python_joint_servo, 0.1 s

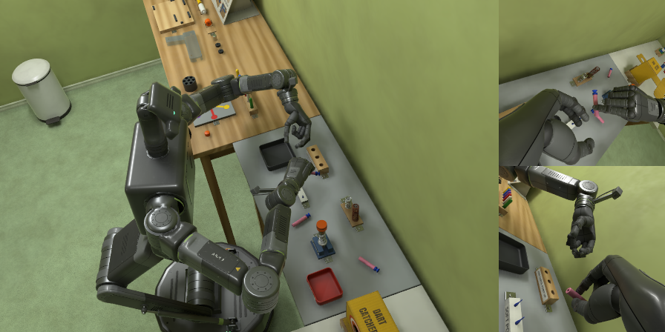R joints 88 40 -93 120 -148 23 -139, 455 53 144, 37 46 -81, 23 80 56, 0, tips 16 36 124, 16 57 126, 7 44 65, -10 42 58, -22 42 52. L joints 52 54 -29 109 105 -76 61, 429 148 194, -45 -78 -43, -86 25 46, 26, tips 15 -26 124, 24 -67 125, 6 -68 125, -10 -40 66, -22 -39 60. Torso joints 230. Base. Camera 416 -1013 1466, -8 64 -76, 99 -3 -14
right.servo_j([1.534, 0.703, -1.615, 2.095, -2.584, 0.395, -2.430])
right.gripper.move(0.000)
right.move_thumb(0.016, 0.036, 0.124)
right.move_index(0.016, 0.057, 0.126)
right.move_middle(0.007, 0.044, 0.065)
right.move_ring(-0.010, 0.042, 0.058)
right.move_little(-0.022, 0.042, 0.052)
left.servo_j([0.899, 0.938, -0.506, 1.899, 1.824, -1.335, 1.057])
left.gripper.move(0.026)
left.move_thumb(0.015, -0.026, 0.124)
left.move_index(0.024, -0.067, 0.125)
left.move_middle(0.006, -0.068, 0.125)
left.move_ring(-0.010, -0.040, 0.066)
left.move_little(-0.022, -0.039, 0.060)
torso.move(0.230)
base.move(0.000, 0.000, 0.000)

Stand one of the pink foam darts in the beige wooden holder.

right.servo_j([1.820, 0.658, -1.949, 1.986, -2.414, -0.038, -2.600])
right.move_thumb(0.016, 0.043, 0.122)
right.move_index(0.017, 0.050, 0.124)
right.move_ring(-0.011, 0.042, 0.057)
left.move_thumb(0.015, -0.025, 0.124)
left.move_middle(0.007, -0.068, 0.125)
left.move_ring(-0.010, -0.040, 0.067)
left.move_little(-0.021, -0.039, 0.060)
